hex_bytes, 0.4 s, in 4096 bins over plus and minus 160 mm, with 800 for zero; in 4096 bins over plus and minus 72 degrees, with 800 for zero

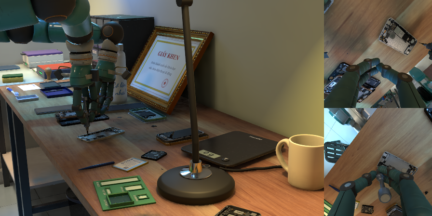R -216 319 1170, 0 100 0, 29 0 96, 4, tips 0 -10 145, 12 9 146, -12 12 146. L -202 335 1324, -20 95 -24, -33 -29 -90, 0, tips 0 4 144, 12 -4 146, -12 -5 146. Base. Camera 391, -1 25 97, 100 2 0

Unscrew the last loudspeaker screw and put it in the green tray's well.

7F582B7FC7F7805C1BFFF8008227E38007EA7EE8007E77ED800800800800800800FFF800800800800800800800800800800800800
